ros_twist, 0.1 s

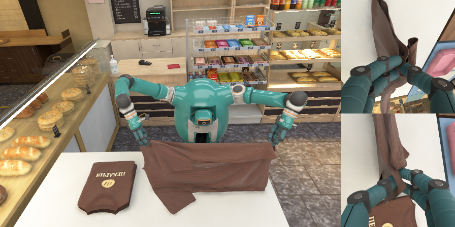R 500 -314 1187, 26 41 -87, 96 -7 26, 0, tips 0 -7 146, 12 9 148, -12 7 147. L 508 301 1182, 26 -41 -88, 96 7 25, 0, tips 0 10 145, 12 -3 146, -12 -3 148. Base. Camera 1369 -116 1910, -84 -6 -54, -4 100 -5

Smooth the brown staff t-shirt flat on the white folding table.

right_twist: {linear: {x: -0.007, y: -0.005, z: 0.244}, angular: {x: 0.00, y: 0.00, z: 0.00}}
right_gripper: {position: 0.001}
right_thumb: {thumb_x: 0.000, thumb_y: 0.000, thumb_z: 0.000}
right_index: {index_x: 0.000, index_y: 0.000, index_z: 0.000}
right_middle: {middle_x: 0.000, middle_y: 0.000, middle_z: 0.000}
left_twist: {linear: {x: 0.004, y: 0.000, z: 0.243}, angular: {x: 0.00, y: 0.00, z: 0.00}}
left_gripper: {position: 0.000}
left_thumb: {thumb_x: 0.000, thumb_y: 0.049, thumb_z: 0.029}
left_index: {index_x: 0.000, index_y: -0.040, index_z: 0.019}
left_middle: {middle_x: 0.000, middle_y: -0.040, middle_z: 0.020}
cmd_vel: {linear: {x: 0.000, y: 0.000}, angular: {z: 0.00}}
